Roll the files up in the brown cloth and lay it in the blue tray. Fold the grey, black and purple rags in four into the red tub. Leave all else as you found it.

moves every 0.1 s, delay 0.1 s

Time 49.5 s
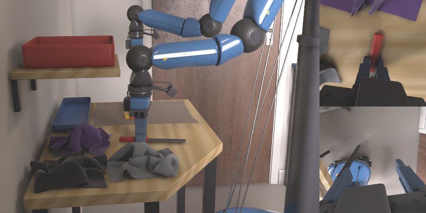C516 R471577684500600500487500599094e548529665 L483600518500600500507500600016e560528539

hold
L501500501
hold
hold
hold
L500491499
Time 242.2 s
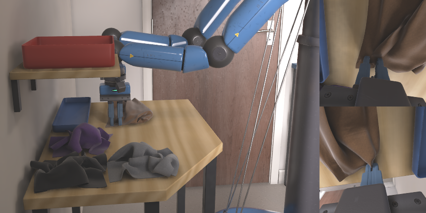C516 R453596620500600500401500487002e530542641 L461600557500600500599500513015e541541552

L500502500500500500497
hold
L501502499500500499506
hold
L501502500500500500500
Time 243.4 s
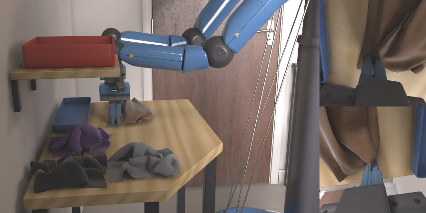C516 R453596620500600500401500487002e529542641 L461600557499600500599501513007e541541552

L501502500500500499497
hold
hold
hold
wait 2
R500494500500500501500 L501496499500500501500
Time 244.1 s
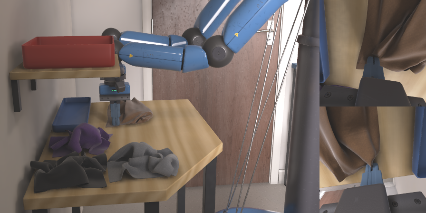C516 R453596620500600500401500487002e530542641 L461600557500600500599500513001e541541552

R501488500500500503500 L501490499500500502500
R503483501499500504500 L501481500500500503500
R506479501499500505500 L502474501499500504500
R509477501499500506500 L505473501499500505500
R510478501499500506500 L508474501499500505500
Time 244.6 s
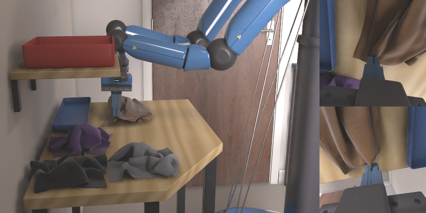C516 R454587620493600499401493487002e533544642 L462591557495600499599505513001e544543552

R512481502499500506500 L511476501499500506500
R515483502500500506500 L514478501499500506500
R517485502500500506500 L517481502499500506500
R519486502499500506500 L519483503499500507500
R521488503499500506500 L522486503499500506500
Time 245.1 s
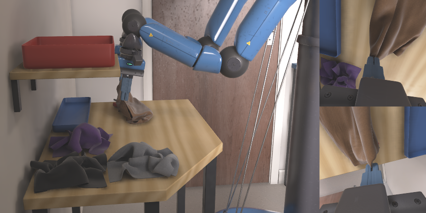C516 R462578621481598498403481487002e543550644 L469579558483598497598518513001e553549553

R521490503499500505500 L523488503499500506500
R521492503499500505500 L524490503500500506500
R521493503500500505500 L523492503500500505500
R517495502500500504500 L519494503499500504500
R512496501 L513496502499500503500
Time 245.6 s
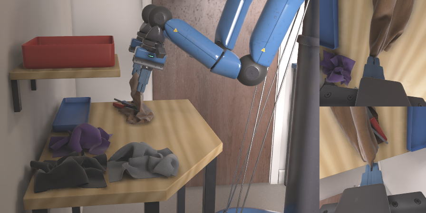C516 R474572623471596496405471487002e556556647 L482573560471596496595529512001e567555553

R506498500500500501500 L506498501
R501500500 L501500500
hold
hold
hold
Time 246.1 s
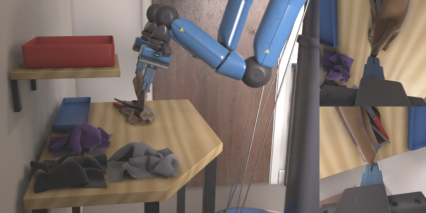C516 R476572623470595496406469487002e559557648 L484572560470595496594531512001e571556553

hold
hold
hold
hold
hold
R507501501499500501500 L507500501500500501500
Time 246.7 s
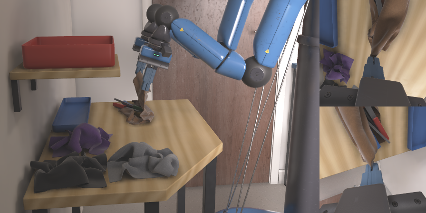C516 R476572623470595496406469487002e559557648 L484572560470595496594531512001e571556553

R514502502499500502500 L515502502500500502500
R522502504500500503500 L523503502500500503500
R529503505500500503500 L529503503500500503500
R531505505500500503500 L531505503499500503500
R530508504500500503500 L530507503499500503500
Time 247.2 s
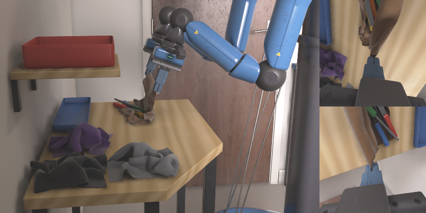C516 R487573625465594495407465488002e570559651 L496573561466594496593535512001e581559552

R529511504 L529511503500500502500
R528513504499500501500 L528514503
R527516503 L526516503
R526518503 L526517503
R525519503500500499500 L525519503
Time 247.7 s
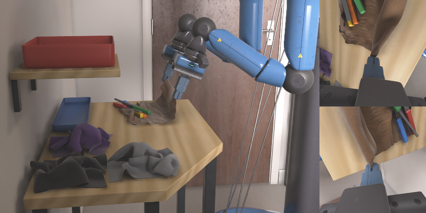C516 R503581627463593495408463488002e589560658 L511581563463593495592537512001e601560548

R523521503 L523521503500500499500
R522523503500500499500 L522523503500500498500
R520523503501500498500 L520523503501500498500
R516520503501500498500 L516520502
R511514502 L511514501500500499500
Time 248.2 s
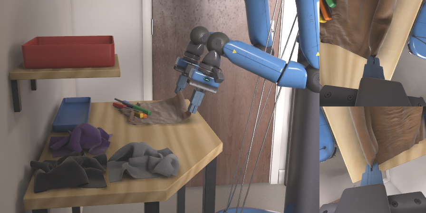C516 R515593629465594496407465488002e604558666 L523593565465594496593535512001e616558543

R506507500 L506507501
hold
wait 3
R500499500500500500523 L500500500500500500524
hold
R500500500
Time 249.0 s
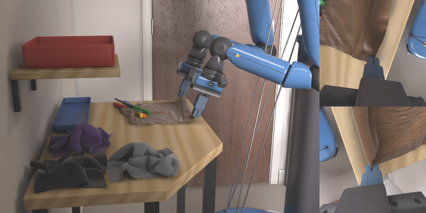C516 R517596629466594496407466488002e606557668 L526596565466594496593534512001e619557541

hold
hold
hold
hold
hold
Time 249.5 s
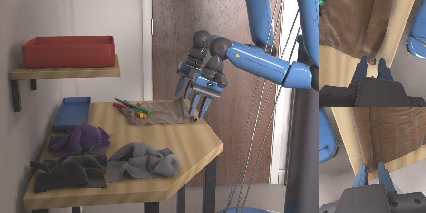C516 R517596629466594496407466488025e606557668 L526596565466594496593534512025e619558541

R500499500 L500498500
R499493500 L498490500
R497486500500500499507 L494483499500500499500
R492479498499499499500 L482481498500500497500
R486477496499498499514 L470482497501500495500
R478483494500496497500 L462488496501500494500
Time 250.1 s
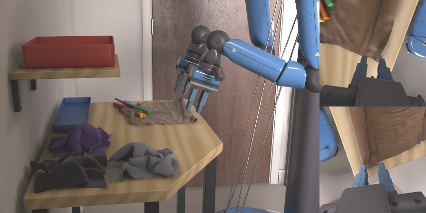C516 R516590629467594495407466487025e604558666 L522590564468595496594532512025e613559544

R473491493500494496520 L459494496501500494500
R471495492499494496500 L459495495501500493500
R471495491499494495507 L459495495501500493500
R471495491499493495500 L459498496500500493500
R471495491499493496507 L460502497500500493500
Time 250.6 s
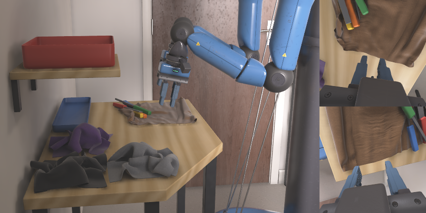C516 R501584625474596491406473478053e584560656 L500585562480598498597520513025e584559551

R471496492499493496500 L460506497501500492500
R472497491499493496503 L461507498501500492500
R474498491500494496500 L469506499501500494500
R477499491500494495504 L478506499501500496500
R480500491500493495500 L487512499500500497500
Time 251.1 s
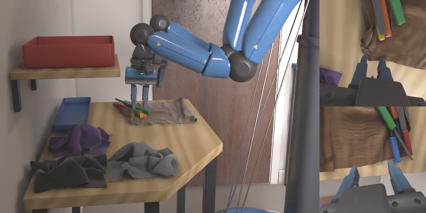C516 R485582620484598487408481466063e564558650 L478588561495600499599505513025e558551553

R481501491501493495503 L494518500500500498500
R481502491501493495500 L497519500500500498500
R480501491501493495503 L498516500
R480501491501494495500 L499512500
R480502491500494496503 L500507500501500500494
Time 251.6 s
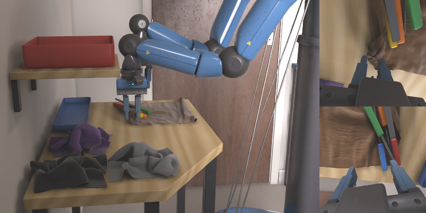C516 R474583615497599487412491453073e548553645 L474597560500600499599500513025e553549553

R481502491500493496500 L500503500
R481501492501494495500 L500500500500499500493
R484500493501495496500
R489500495500496498500 L500499500500500500494
R495500498
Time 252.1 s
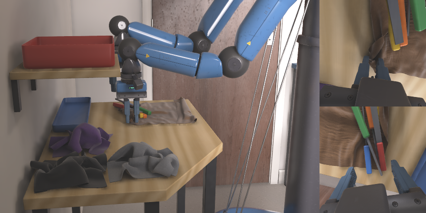C516 R464584610507599488418500443076e534544640 L474599560500600500599500513018e553549553

R499500500500500500503
hold
L500500500500500500496
hold
hold
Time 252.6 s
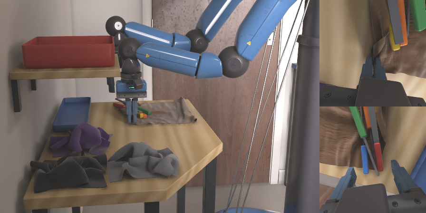C516 R462584609508599488418500442079e532543640 L474599560500600500599500513007e553549553

hold
R500499500
hold
hold
hold
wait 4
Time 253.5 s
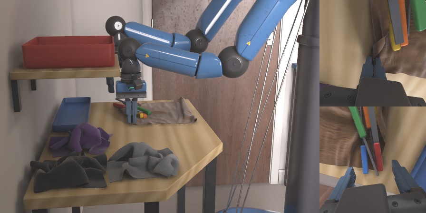C516 R462584609508599488418500442079e532543640 L474599560500600500599500513007e553549553

hold
hold
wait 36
L500499500500500500497
hold
hold
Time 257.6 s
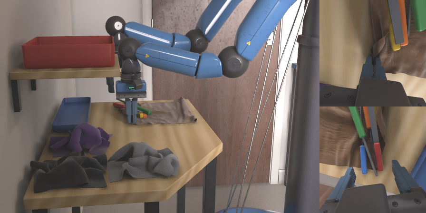C516 R462584609508599488418500442079e532543640 L474599560500600500599500513007e553549553

hold
hold
hold
hold
L500500500500500500497
hold
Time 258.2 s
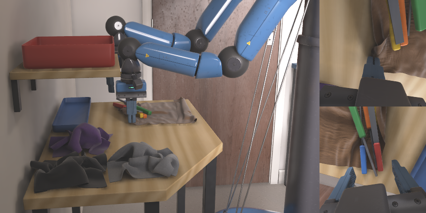C516 R462584609508599488418500442079e532543640 L474599560500600500599500513002e553549553

hold
L498498499
L496496498
L493493496
L490492494
L489494493
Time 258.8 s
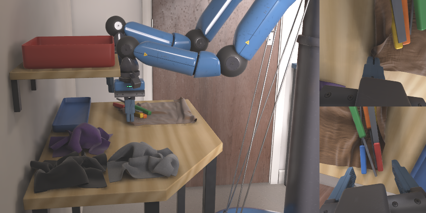C516 R462584609508599488418500442079e532543640 L472597559500600500599500513002e551548553

L489497493
L489500492
L489503492
L489505492
L490506492
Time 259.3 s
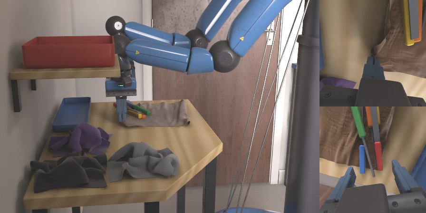C516 R462584609508599488418500442079e532543640 L466596555500600500599499513002e545544551

L492505493
L495504495
hold
L500500499
hold
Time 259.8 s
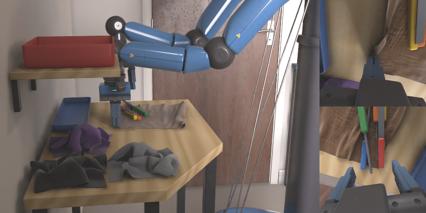C516 R462584609508599488418500442079e532543640 L462599552500600500599500513002e542542550

hold
L500500500
L500500500500500500520
hold
hold
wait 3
